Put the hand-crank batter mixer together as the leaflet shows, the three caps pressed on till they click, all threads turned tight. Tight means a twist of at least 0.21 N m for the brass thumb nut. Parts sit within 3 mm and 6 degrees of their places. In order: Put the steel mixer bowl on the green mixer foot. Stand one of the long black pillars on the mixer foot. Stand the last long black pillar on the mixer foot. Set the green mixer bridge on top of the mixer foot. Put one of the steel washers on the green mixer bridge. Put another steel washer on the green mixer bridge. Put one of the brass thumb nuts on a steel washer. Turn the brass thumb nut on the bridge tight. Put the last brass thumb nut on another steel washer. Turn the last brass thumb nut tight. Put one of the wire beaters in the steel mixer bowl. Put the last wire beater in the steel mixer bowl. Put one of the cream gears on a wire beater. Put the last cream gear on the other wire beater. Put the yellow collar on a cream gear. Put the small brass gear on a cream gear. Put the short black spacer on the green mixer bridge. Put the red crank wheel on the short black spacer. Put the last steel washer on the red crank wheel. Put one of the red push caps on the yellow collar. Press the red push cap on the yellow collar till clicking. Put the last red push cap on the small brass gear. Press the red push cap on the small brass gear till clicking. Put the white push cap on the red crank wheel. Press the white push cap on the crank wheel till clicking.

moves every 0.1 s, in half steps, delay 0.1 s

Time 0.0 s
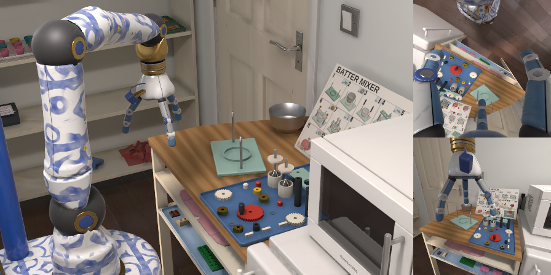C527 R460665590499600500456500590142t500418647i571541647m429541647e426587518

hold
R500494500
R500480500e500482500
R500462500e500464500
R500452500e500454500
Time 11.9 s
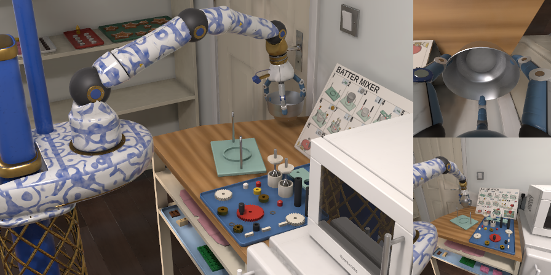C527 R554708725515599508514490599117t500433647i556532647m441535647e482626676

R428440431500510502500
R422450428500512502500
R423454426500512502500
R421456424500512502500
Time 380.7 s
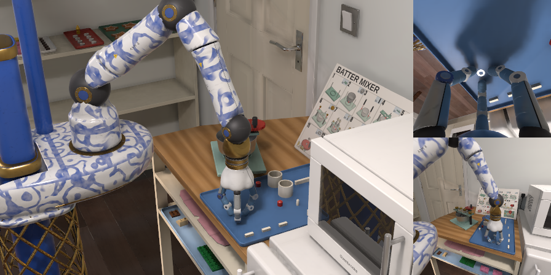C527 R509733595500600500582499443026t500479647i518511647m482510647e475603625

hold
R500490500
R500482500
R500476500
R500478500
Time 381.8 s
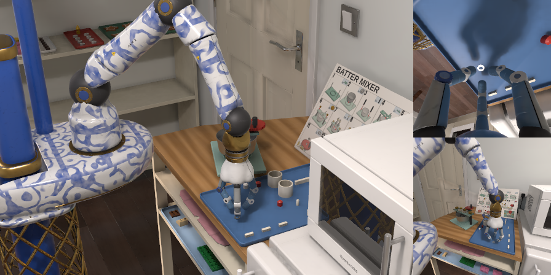C527 R509728595500600500582499443026t500479647i518511647m482510647e473600627

Rt500461505i534519504m466520504
Rt500451500i544525500m456526500
Rt500458496i539522496m461522496
Rt500476495
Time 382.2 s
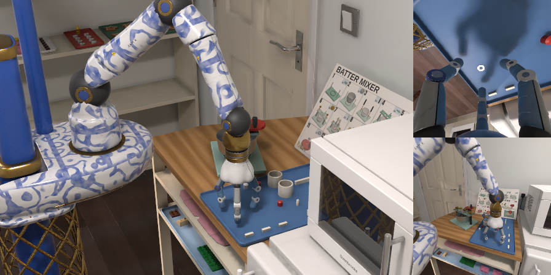C527 R509728595500600500582499443095t500443652i547527652m452528652e473600627

Rt500489496m490506496
Rt500496498m497502498
hold
hold
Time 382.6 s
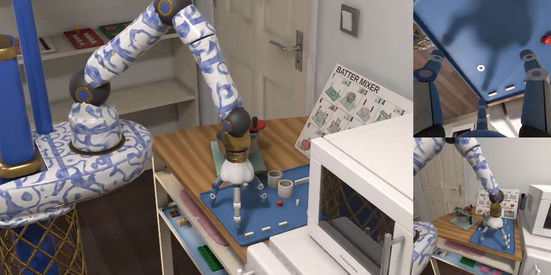C527 R509728595500600500582499443142t500418647i571541647m430541647e473600627

R500492500
R500488500500498500500t500505500i498499499m502499500
R500500500500496500500t500510500i493496499m507496500
R500518500500494500500t500513500i490495499m510494500
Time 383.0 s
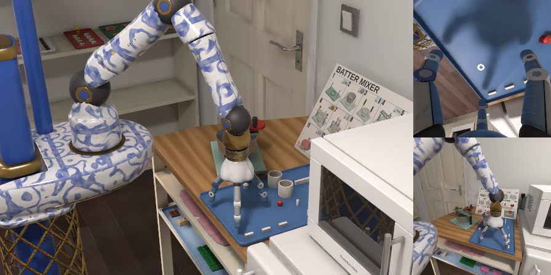C527 R509726595500600500583499444142t500419646i570540647m430541647e472599627

R500522500t500511500i490494500m510494500
R500516500t500508500i490494500m510494500
Rt500505500i489494500m510494500
Rt500504500i490494500m510494500
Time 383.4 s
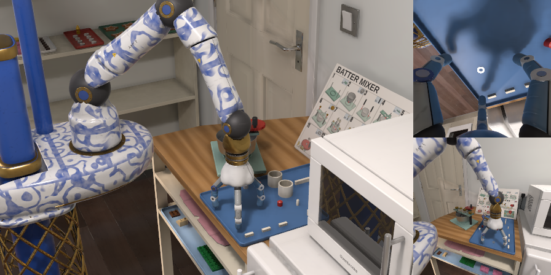C527 R509730595500600500584500446118t500433647i558533647m442534647e474601626

Rt500505500i490494500m510494500
Rt500507500i489494500m510494500
Rt500508500i490494500m510494500
Rt500509500i490494496m510494497
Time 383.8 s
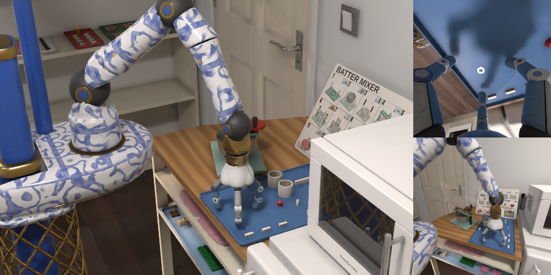C527 R509730595500600500584499446094t500440647i545526647m454526647e474601626

Rt500509500i490494491m510494492
Rt500509500i489494488m510494489
Rt500509499i490494490m510494489
Rt500511493i490494494m510495493
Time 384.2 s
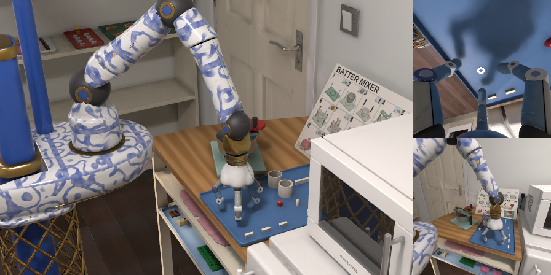C527 R509730595500600500584499446066t500451647i532518638m467519640e474601626

Rt500512489i491495497m510495496
Rt500512488i495497499m508495499
Rt500511492i495497499m505497499
Rt500508496i496498500m504498500
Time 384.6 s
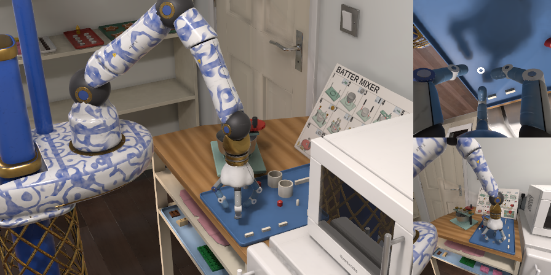C527 R509730595500600500584499446039t500466636i521512633m479512633e474601626

Rt500506499
Rt500505500
Rt500505500
Rt500502500
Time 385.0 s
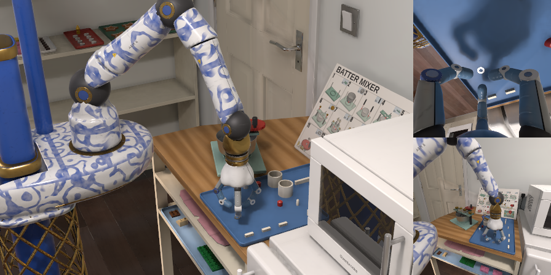C527 R509730595500600500584499446028t500475633i518510632m482511633e474601626

Rt500503499i497498498m504498498
Rt500502500i499500500m500499500
Rt500502499i498499499m502499499
Rt500501500i501501501m498501501
